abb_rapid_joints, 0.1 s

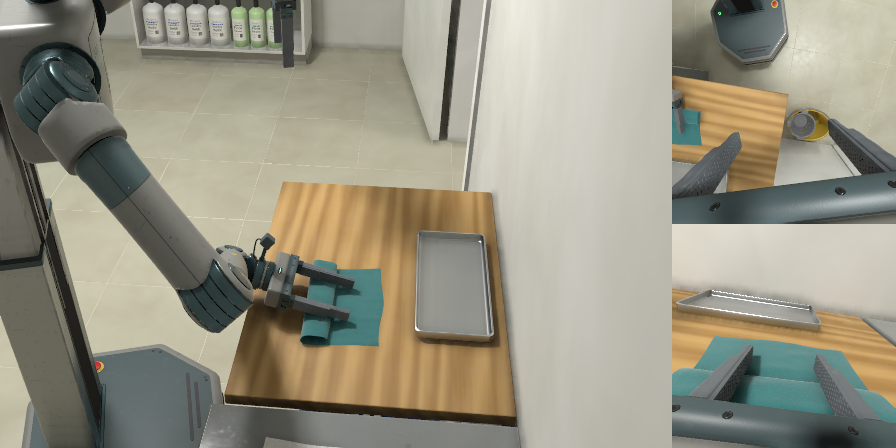R joints 44 43 -107 110 -34 -96 -60, 568 -302 20, 91 -31 -26, -32 -95 1, 90. L joints 100 40 -82 115 -77 100 -104, 524 179 380, 0 0 -100, 0 100 0, 128. Torso joints 847. Camera 300 -1479 1128, 16 78 -60, 98 -21 0
T_ROB_R: MoveAbsJ [44.1,43.2,-107.5,110.4,-34.0,-96.5,-60.1], vmax, fine, tool0;
T_ROB_R: g_MoveTo 90.4;
T_ROB_L: MoveAbsJ [99.8,40.4,-81.8,115.2,-76.9,99.9,-103.5], vmax, fine, tool0;
T_ROB_L: g_MoveTo 128.0;
Set_torso [846.7];

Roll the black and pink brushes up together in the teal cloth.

T_ROB_R: MoveAbsJ [43.5,42.8,-107.5,110.2,-34.6,-96.9,-59.6], vmax, fine, tool0;
T_ROB_L: MoveAbsJ [99.9,40.3,-81.8,115.1,-76.9,99.9,-103.6], vmax, fine, tool0;
